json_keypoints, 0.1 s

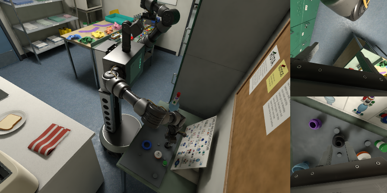R 543 -284 811, 0 0 -100, 43 -91 0, 37. L 76 380 1361, -6 14 -99, -99 -12 4, 110. Base. Camera 484 -893 1807, -19 69 -69, 93 35 9
{"right": {"points": [542.3, -283.7, 930.9, 530.5, -258.0, 810.9, 554.5, -309.2, 810.9]}, "left": {"points": [82.4, 362.7, 1479.6, 11.0, 372.5, 1363.8, 140.0, 387.5, 1358.4]}, "base": [0.0, 0.0, 0.000]}

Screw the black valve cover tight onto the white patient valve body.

{"right": {"points": [542.4, -283.7, 924.8, 530.6, -258.1, 804.8, 554.6, -309.3, 804.8]}, "left": {"points": [82.2, 362.6, 1479.7, 10.8, 372.4, 1363.8, 139.9, 387.4, 1358.5]}}
